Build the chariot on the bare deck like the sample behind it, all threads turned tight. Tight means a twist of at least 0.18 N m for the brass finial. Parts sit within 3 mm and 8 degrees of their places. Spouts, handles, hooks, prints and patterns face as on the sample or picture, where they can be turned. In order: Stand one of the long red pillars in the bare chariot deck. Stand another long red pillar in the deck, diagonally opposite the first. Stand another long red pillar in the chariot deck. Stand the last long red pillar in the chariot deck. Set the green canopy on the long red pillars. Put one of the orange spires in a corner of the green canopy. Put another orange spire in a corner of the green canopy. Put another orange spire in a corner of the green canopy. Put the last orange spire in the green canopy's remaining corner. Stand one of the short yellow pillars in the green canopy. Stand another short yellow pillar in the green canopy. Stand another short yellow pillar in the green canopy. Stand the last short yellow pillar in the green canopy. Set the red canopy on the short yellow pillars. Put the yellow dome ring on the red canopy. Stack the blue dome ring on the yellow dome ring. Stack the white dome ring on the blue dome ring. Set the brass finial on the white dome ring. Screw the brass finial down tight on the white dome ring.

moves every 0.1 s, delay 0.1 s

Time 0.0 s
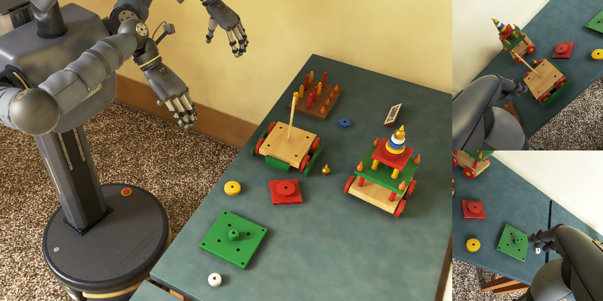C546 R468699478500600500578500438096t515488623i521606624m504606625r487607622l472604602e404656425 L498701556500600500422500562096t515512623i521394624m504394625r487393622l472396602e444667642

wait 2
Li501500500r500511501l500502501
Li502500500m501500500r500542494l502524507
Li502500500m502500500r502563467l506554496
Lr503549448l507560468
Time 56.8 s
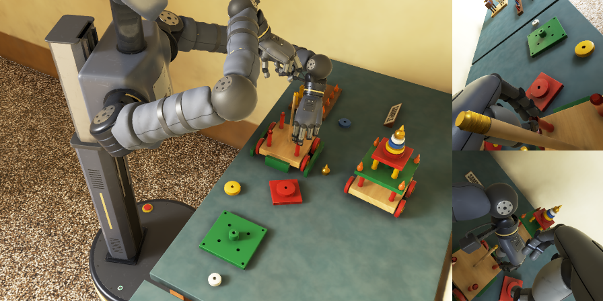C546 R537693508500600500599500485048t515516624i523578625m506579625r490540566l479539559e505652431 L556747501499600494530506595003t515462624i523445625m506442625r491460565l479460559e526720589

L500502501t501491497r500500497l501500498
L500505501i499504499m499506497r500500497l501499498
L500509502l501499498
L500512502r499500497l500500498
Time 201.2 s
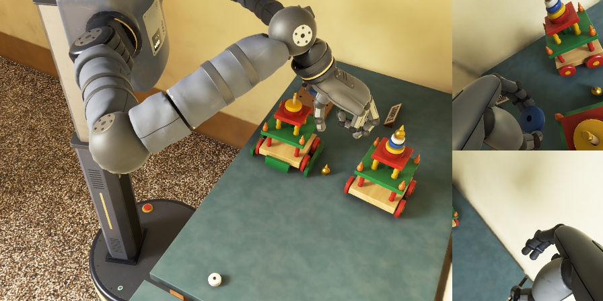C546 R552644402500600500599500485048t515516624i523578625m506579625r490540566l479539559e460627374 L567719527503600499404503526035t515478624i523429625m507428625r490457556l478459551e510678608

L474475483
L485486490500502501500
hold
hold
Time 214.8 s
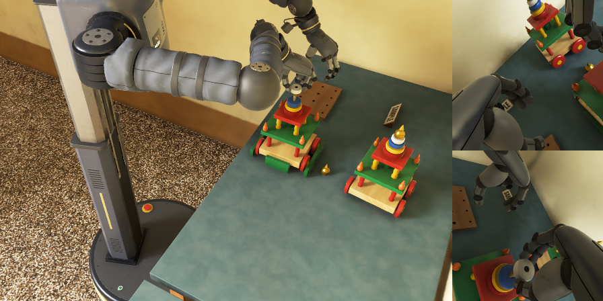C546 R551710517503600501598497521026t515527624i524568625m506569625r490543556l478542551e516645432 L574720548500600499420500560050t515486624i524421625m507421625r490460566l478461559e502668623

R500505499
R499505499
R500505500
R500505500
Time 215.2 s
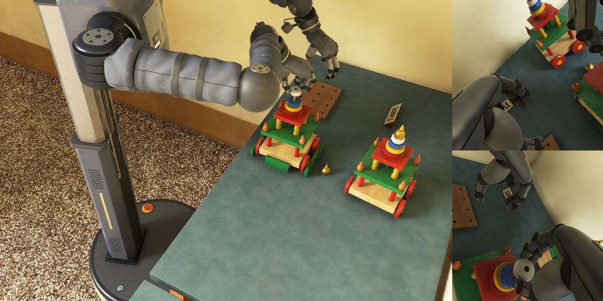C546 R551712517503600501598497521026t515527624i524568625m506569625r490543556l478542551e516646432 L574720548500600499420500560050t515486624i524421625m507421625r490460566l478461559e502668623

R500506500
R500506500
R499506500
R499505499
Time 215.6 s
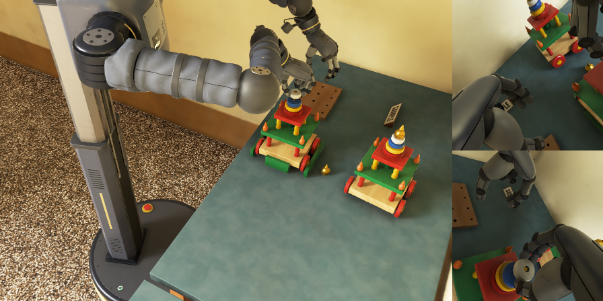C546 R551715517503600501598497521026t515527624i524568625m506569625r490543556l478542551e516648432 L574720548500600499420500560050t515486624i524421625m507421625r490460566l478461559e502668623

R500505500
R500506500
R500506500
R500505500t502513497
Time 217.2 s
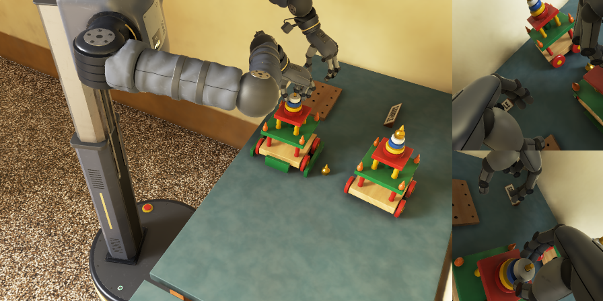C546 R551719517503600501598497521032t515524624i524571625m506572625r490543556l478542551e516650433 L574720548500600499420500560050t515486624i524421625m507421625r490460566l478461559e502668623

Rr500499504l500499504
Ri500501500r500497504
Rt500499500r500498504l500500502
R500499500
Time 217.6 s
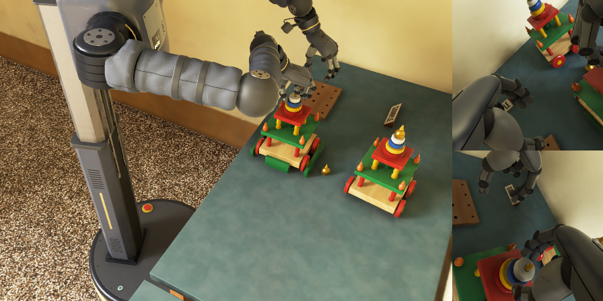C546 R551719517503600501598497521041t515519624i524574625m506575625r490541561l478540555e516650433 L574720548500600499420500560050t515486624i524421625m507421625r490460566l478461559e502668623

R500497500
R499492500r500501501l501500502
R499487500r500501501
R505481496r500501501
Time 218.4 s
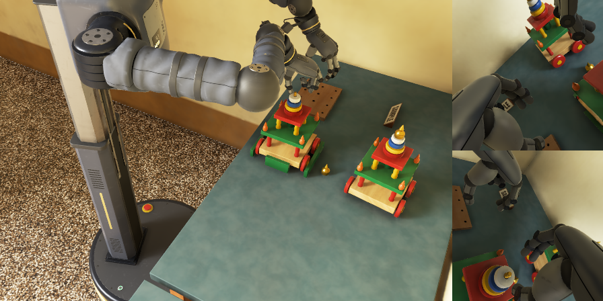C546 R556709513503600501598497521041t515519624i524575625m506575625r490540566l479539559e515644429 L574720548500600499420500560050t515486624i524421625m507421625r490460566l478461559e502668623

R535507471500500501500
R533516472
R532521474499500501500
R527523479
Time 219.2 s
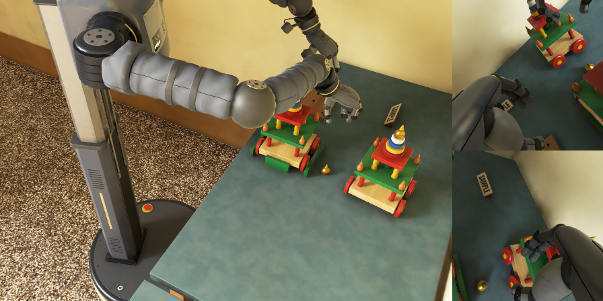C546 R580720493500600500598500522041t515519624i524575625m506575625r490540566l478539559e513649423 L574720548500600499420500560050t515486624i524421625m507421625r490460566l478461559e502668623

hold
R500500500
hold
R500503500e500502500 L500503500e500504500
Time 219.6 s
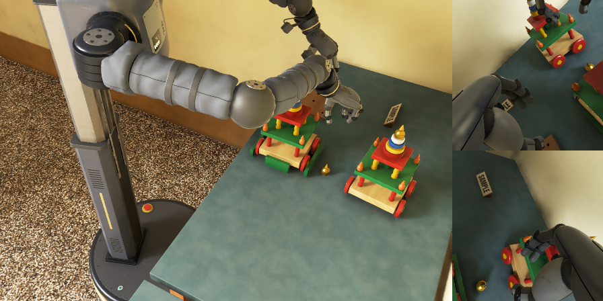C546 R581720493500600500598500522041t515519624i524575625m506575625r490540566l478539559e513649423 L574720548500600499420500560050t515486624i524421625m507421625r490460566l478461559e502668623

R499510500e500509500 L500510500e500511500
R499518500e500518500 L500519500e500518500
R500524500e500523500 L500524500e500522500
R501526500e500525501 L500526500e500524500
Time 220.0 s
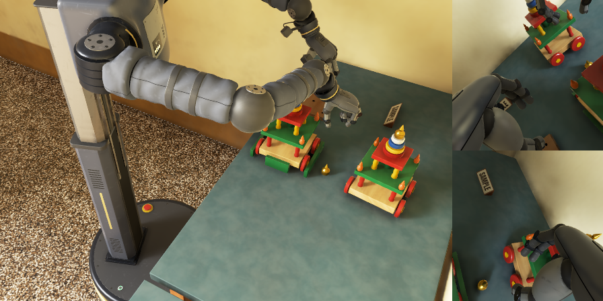C546 R580725493500600500598500522041t515519624i524575625m506575625r490540566l478539559e513653423 L574725548500600499420500560050t515486624i524421625m507421625r490460566l478461559e502672623

R500525500e500524500 L500525500e500524500
R500520500e500521500 L500520500e500522500
R500513500e500516499 L500513500e500517500
hold
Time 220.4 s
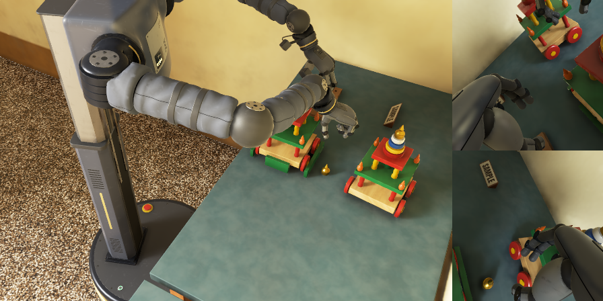C546 R581735493500600500598500522041t515519624i524575625m506575625r490540566l478539559e513664423 L574736548500600499420500560050t515486624i524421625m507421625r490460566l478461559e502683623

hold
hold
hold
hold
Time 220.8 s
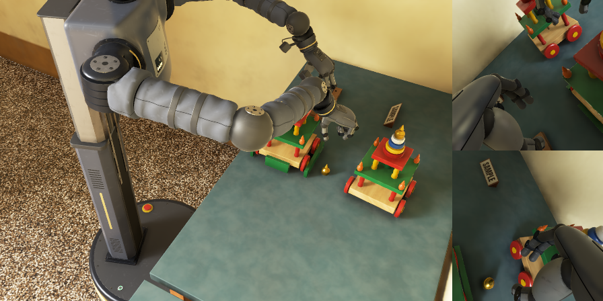C546 R581736493500600500598500522041t515519624i524575625m506575625r490540566l478539559e513665423 L574737548500600499420500560050t515486624i524421625m507421625r490460566l478461559e502684623

L487502502t500495500i500504500m500505500
L473503504i500502500m500502500r500500499
L463505506501501499500t500497500i500503500m500503500r500501500
L459507506t500497500m500502500r500500499
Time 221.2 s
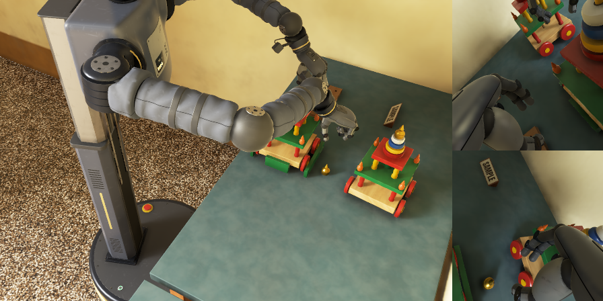C546 R581737493500600500598500522041t515519624i524575625m506575625r490540566l478539559e513665423 L569737549500600499420500560043t515482624i524424625m507424625r490460566l478461559e499684626

L462507505t501491499i500505500m500505499r500499498l501500498
L471505504t500498500i500501500m500501500r500499500l501500500
L484503502t500502500r500500501l500500501
hold
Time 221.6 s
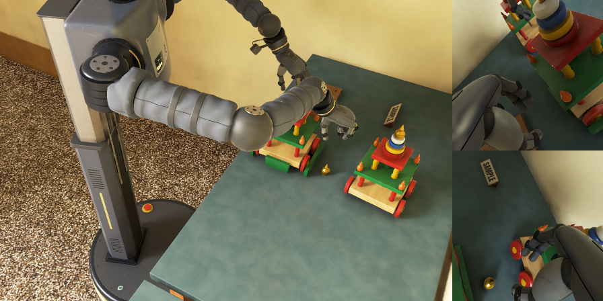C546 R581736493500600500598500522041t515519624i524575625m506575625r490540566l478539559e513665423 L552740551501600500421501561035t515477624i524427625m507427625r490459565l479461558e490681633

hold
hold
R499484499500501500500 L500500500
R499467499500502500500
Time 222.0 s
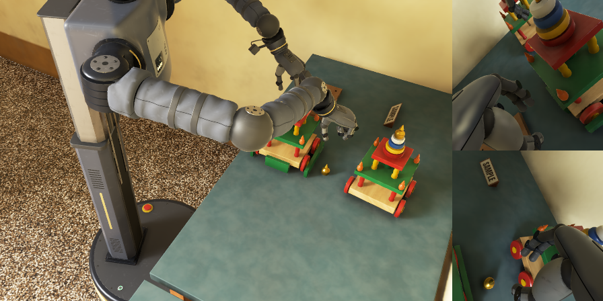C546 R581737493500600500598500522041t515519624i524575625m506575625r490540566l478539559e513665423 L552740551500600500421500561039t515480624i524426625m507426625r490460566l478461559e489681633

R500455498500502500500
R500451497500502500500
R500448497500502500500
R500449498500502500500
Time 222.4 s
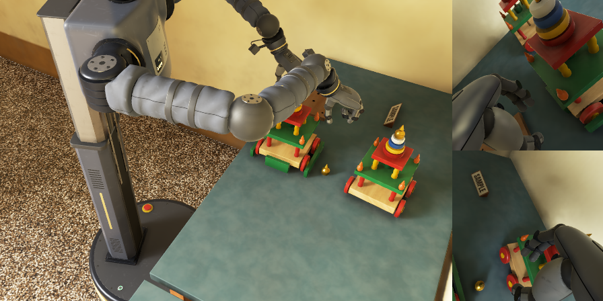C546 R581716492500600500598500518041t515519624i524575625m506575625r490540566l478539559e512656421 L552740551500600500421500561039t515481624i524426625m507426625r490460566l478461559e489681633

R500455498500502501500
R500464498500502501500
R500479499
hold
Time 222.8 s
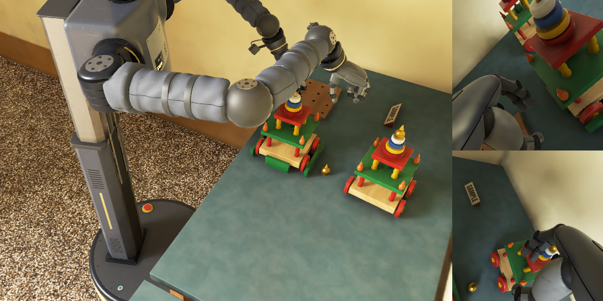C546 R581698491500600500599500515041t515519624i524575625m506575625r490540566l478539559e511646420 L552740551500600500421500561039t515481624i524426625m507426625r490460566l478461559e489681633

hold
hold
hold
hold
R499500501501501500500
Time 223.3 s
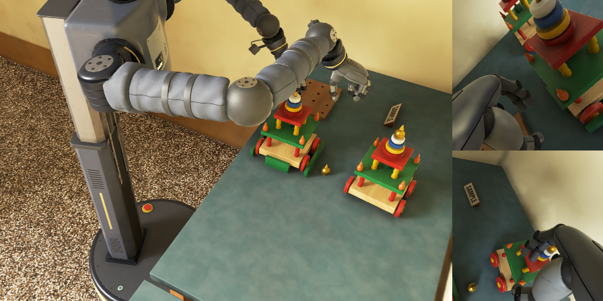C546 R581698491500600500599500515041t515519624i524575625m506575625r490540566l478539559e511645420 L552740551500600500421500561039t515481624i524426625m507426625r490460566l478461559e489681633

R498501504504501502500
R496503508507502504500
R493504513511503506500e500504499
R490504518515505508500e500504499
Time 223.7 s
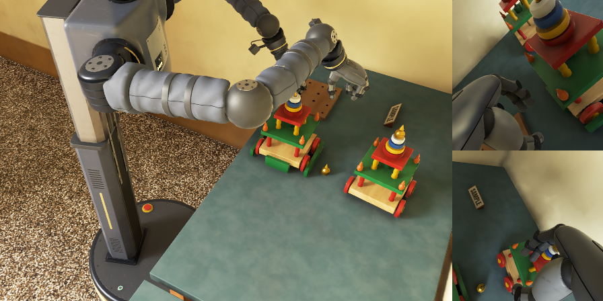C546 R579699494496600508599503513041t515519624i524575625m506575625r490540566l478539559e511646420 L552740551500600500421500561039t515481624i524426625m507426625r490460566l478461559e489681633

R488503522518506510500e501506500
R487501526521507512500e500509498
R486498529525509515500e501511499
R485495531528511518500e500513497
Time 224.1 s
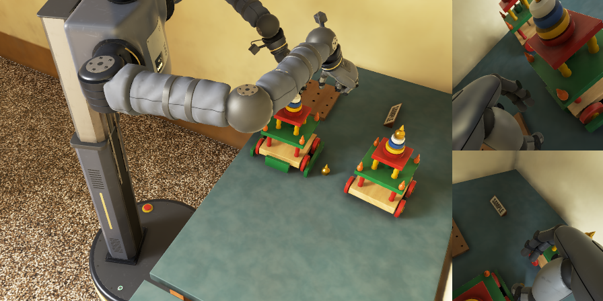C546 R573699506482591537598517506041t515519624i524575625m506575625r490540566l478539559e511649420 L552740551500600500421500561039t515481624i524426625m507426625r490460566l478461559e489681633

R486490532530513521500e501515499 L500500500
R487485531532515524500e501516499
R490478530534516527500e501518498
R495473527535517530500e500518499
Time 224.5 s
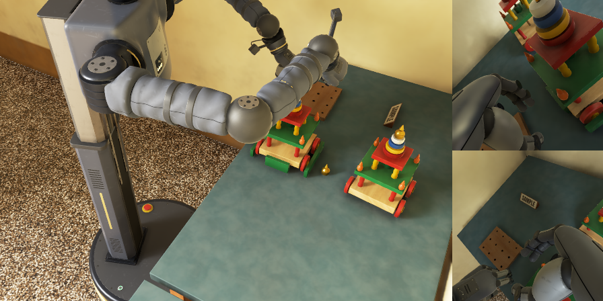C546 R567693521469555578588547501041t515519624i524575625m506575625r490540566l478539559e511655419 L552740551500600500421500561039t515481624i524426625m507426625r490460566l478461559e489681633

R501469521537519534500e499519498
R508466514538520537500e498520497
R515466506538521540500e498522498
R523467499539522543500e497522498
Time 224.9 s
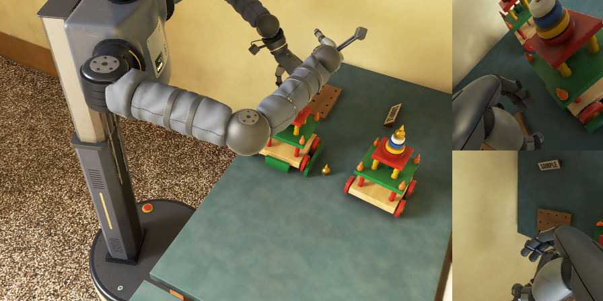C546 R570676530484490598555582517041t515519624i524575625m506575625r490540566l478539559e511663418 L552740551500600500421500561039t515481624i524426625m507426625r490460566l478461559e489681633

R529473493542524546500e496523498
R531485489541525546500e496525500
R529497486538524543500
R526508483536523541500
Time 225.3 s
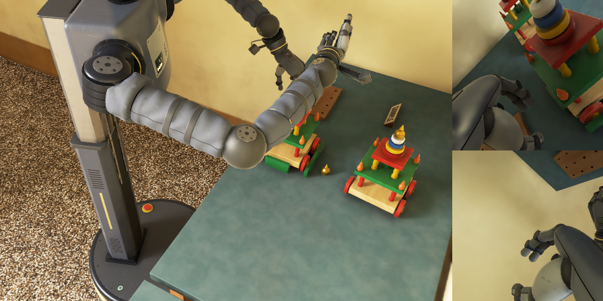C546 R584665526542444571510581558041t515519624i524575625m506575625r490540566l478539559e509672417 L552740551500600500421500561039t515481624i524426625m507426625r490460566l478461559e489681633

R523519479535523542500
R519529476535523542500e495520502
R514537474534523540500e494520502
R508544473533524539500e494520503
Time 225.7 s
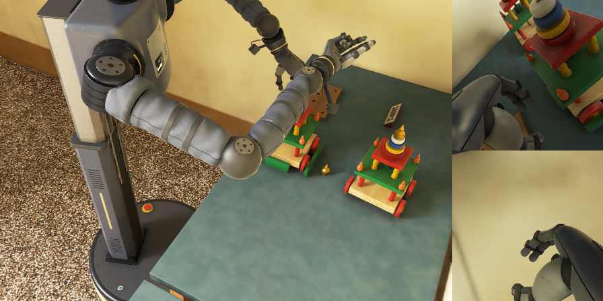C546 R596675514591462520497540591041t515519624i524575625m506575625r490540566l478539559e507681418 L552740551500600500421500561039t515481624i524426625m507426625r490460566l478461559e489681633

R503548471532525539500e494518502
R501546464534527538500e493516499
R502537454537530538500e492512495
R501528448538531536500e492508492
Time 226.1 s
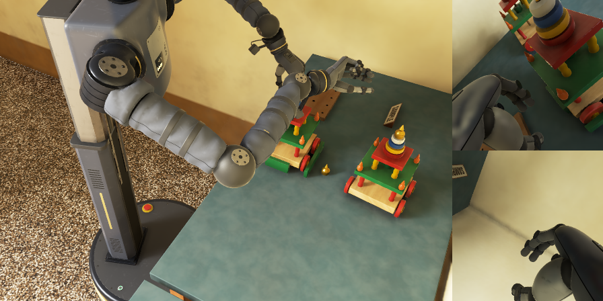C546 R598698498595521477525495597041t515519624i524575625m506575625r490540566l478539559e505689418 L552740551500600500421500561039t515481624i524426625m507426625r490460566l478461559e489681633

R497524450536531534500e493505491
R491522457533529531500e494505493
R485518465529527528500e494504493
R482516473526524526500e494503493
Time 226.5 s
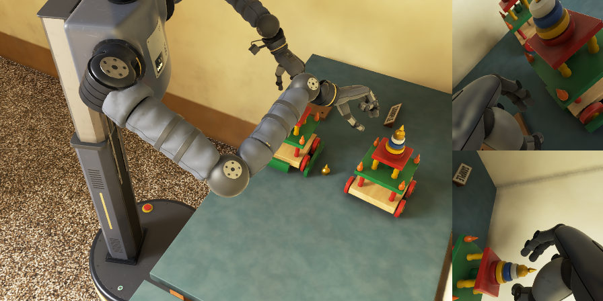C546 R594710477556577469572474565041t515519624i524575625m506575625r490540566l478539559e501692415 L552740551500600500421500561039t515481624i524426625m507426625r490460566l478461559e489681633

R481512478523522523500e495503494
R481510482519519520500e495503495
R482507487516516518500e496502495
R484504490513513515500
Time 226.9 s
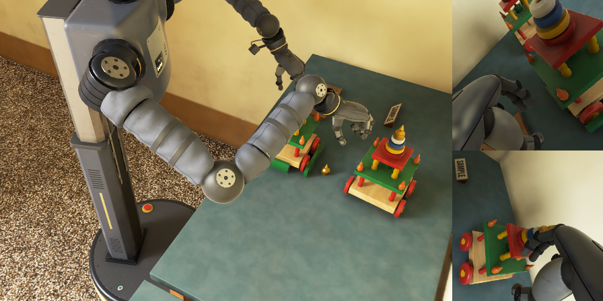C546 R585716470523596484592484535041t515519624i524575625m506575625r490540566l478539559e498694412 L552740551500600500421500561039t515481624i524426625m507426625r490460566l478461559e489681633

R486503492509511512500
R489502495507508509500
R493501497505505506500
R497500499502502503500
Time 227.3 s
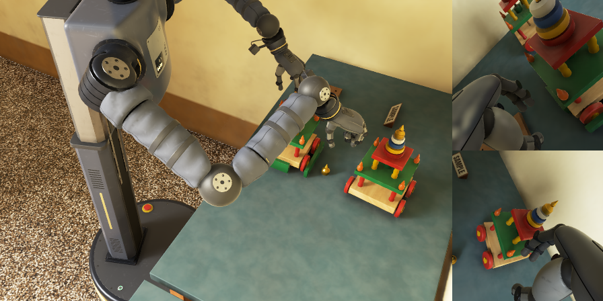C546 R578718467503600498599498517041t515519624i524575625m506575625r490540566l478539559e497695410 L552740551500600500421500561039t515481624i524426625m507426625r490460566l478461559e489681633

hold
R500499500500500500500
hold
hold
R501511506500493500500t500501500 L511500510
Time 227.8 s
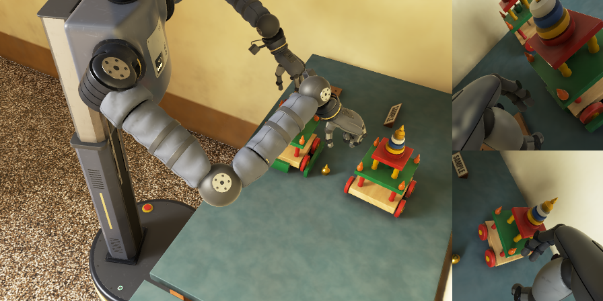C546 R577718466500600500599500515041t515519624i524575625m506575625r490540566l478539559e497695410 L552740551500600500421500561039t515481624i524426625m507426625r490460566l478461559e489681633

R502523514500486500500t500507500i499497500m500497500r500500499l501500499 L522500520
R503532519500483500500t500503500i499499500m500499500r500501500l501500500 L530499527
R503536522500483500500t500499500 L534500531
R503538523500483500500i500501500r500500501l500500501 L536500533
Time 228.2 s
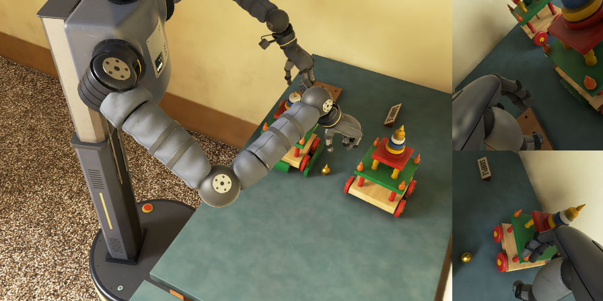C546 R578728473500600500594500534036t515523624i523573625m506574625r490540566l479539559e496698412 L562740560500600500421500561039t515481624i524426625m507426625r490460566l478461559e489679633

R503538523500483500500 L534499531
R503537522500484499500 L530499527
R503537522500484499500 L525499522
R503537522500483500500 L514500513
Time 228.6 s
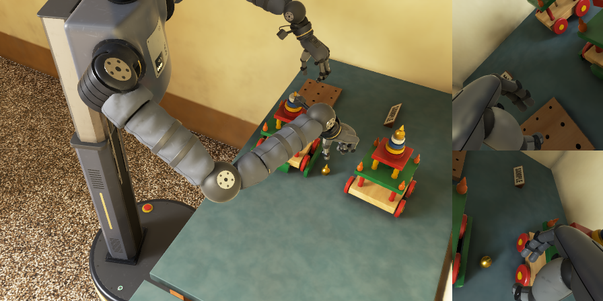C546 R579745483500600499582500557039t515520624i523574625m506574625r490540566l479539560e497702419 L576740573500600500421500561039t515481624i524426625m507426625r490460566l478461559e492679632

R503536522501483500500
R502530519501484499500
R501523514500485499500
R501513508500490499500
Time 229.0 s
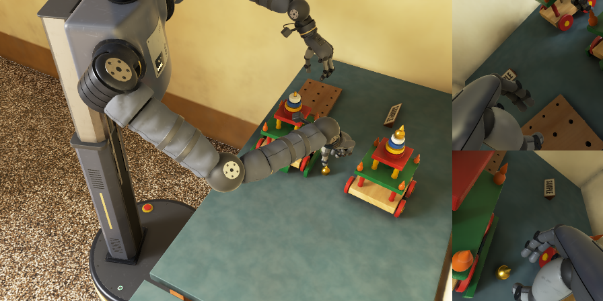C546 R581759492500600500566500575039t515520624i523574625m506574625r490540566l479539560e499705429 L579740575500600500421500561039t515481624i524426625m507426625r490460566l478461559e493680631

Re503497503
hold
hold
hold
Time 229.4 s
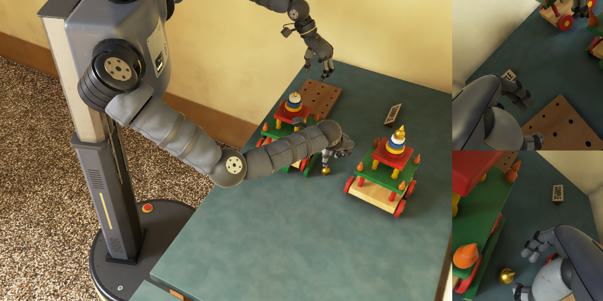C546 R581761493500600500561500579039t515520624i523574625m506574625r490540566l479539560e501704432 L578740575500600500421500561039t515481624i524426625m507426625r490460566l478461559e493679631

hold
R498517500t500508500i500492500m500492500
R497533500t500511500i500489500m500489500
R497532500t500505500i500495500m500495500
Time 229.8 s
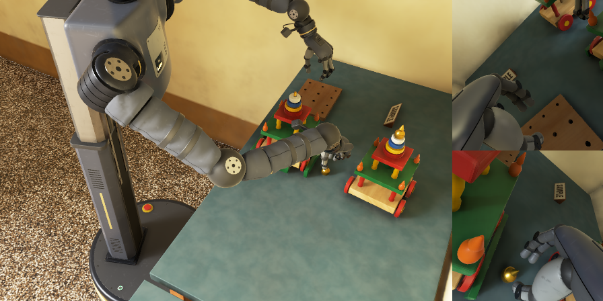C546 R580767493500600500561500579031t515524624i523570625m506570625r490540566l479539560e500705432 L578740575500600500421500561039t515481624i524426625m507426625r490460566l478461559e493679631

R499521500500500500500t500504499i500499499m500499499r500500499l500500499
R500510500t500501500i500497500m500497500l500501500
Rt500502501
R500500500t500497501
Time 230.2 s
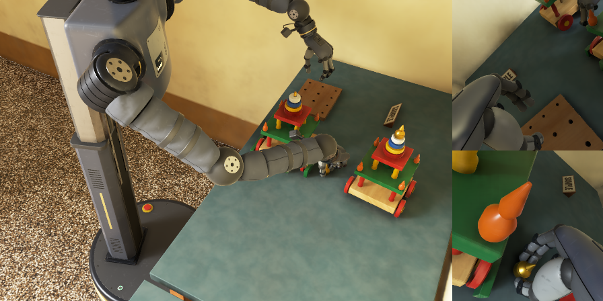C546 R580774493500600500561500579022t515528624i523565625m506564625r490540566l479539559e499708436 L578740575500600500421500561039t515481624i524426625m507426625r490460566l478461559e493679631

Rt501504499i500500499m500500499
Rt501512497i500498499m500498499r500500498l500500498
Rt502517495i499495499m500495498r500500497
Rt501514496i499494499m500494498l501500497
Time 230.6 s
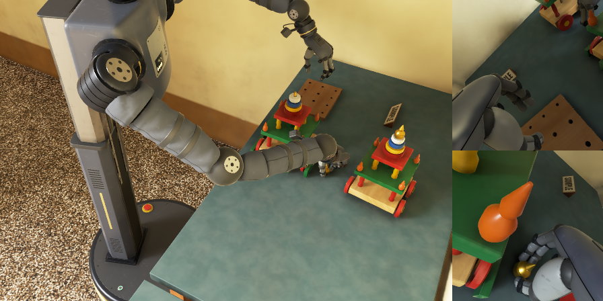C546 R580774493500600500561500579019t515530624i524565625m506564625r490540564l479540558e499708436 L578740575500600500421500561039t515481624i524426625m507426625r490460566l478461559e493679631

R500499500t501514496i499491497m500492497r500500497
R500496500i499490497r500500497l501500498
R500491500500499500500r500500497l500500498
R499484502500493500500i499492498r500500497l500500498
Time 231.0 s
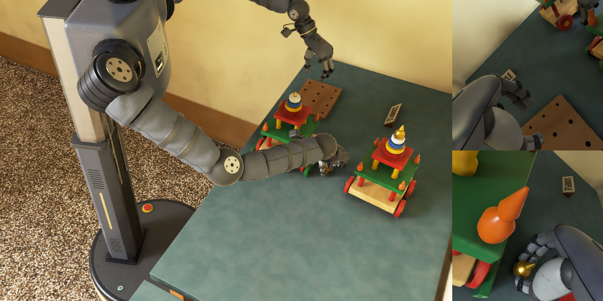C546 R580773493500600500561500579018t515531624i524564625m507563624r491540561l479540556e499708436 L578740575500600500421500561039t515481624i524426625m507426625r490460566l478461559e493679631

R498478504500486500500
R496468507500483500500r499501498l500501498
R495459511500483500500
R493455512500483500500
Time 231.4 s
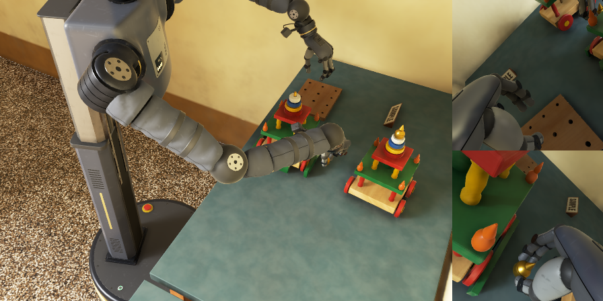C546 R579762495500600500544500590018t515531624i524564625m507563624r490540558l479541553e501705435 L578740575500600500421500561039t515481624i524426625m507426625r490460566l478461559e493679631

R492453513500482501500m499493498r500501499l500501498
R491453514500482501500e514477502
R491453515500483500500
R490455515500483500500r500501499
